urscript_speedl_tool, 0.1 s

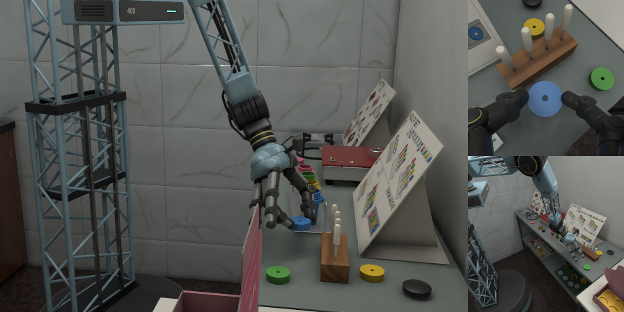R 145 439 1075, 40 78 -48, -76 -2 -65, 43, tips 0 -35 176, 30 108 170, 0 31 178, -30 108 170. Camera 527, 0 27 96, 100 0 0

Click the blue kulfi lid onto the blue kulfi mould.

speedl(in_tool([0.017, -0.187, -0.133, 0.00, 0.00, 0.00]), a=5)
rq_move(208)
set_thumb([0.000, 0.000, 0.000])
set_index([0.000, 0.010, -0.008])
set_middle([0.000, 0.000, 0.000])
set_ring([0.000, 0.010, -0.008])
